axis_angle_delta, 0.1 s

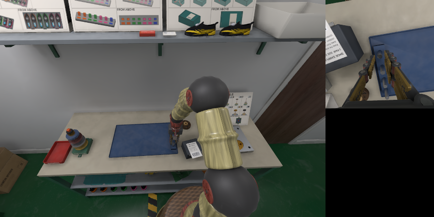R 508 -63 94, 0 0 -100, 35 94 0, 27. Base. Camera 55 167 950, 67 -21 -71, -30 -95 0

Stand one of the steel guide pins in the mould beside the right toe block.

position: 0.1 0.0 -1.7; rotation: -0.74 0.65 0.17 0.1
base: 0.0 0.0 0.0
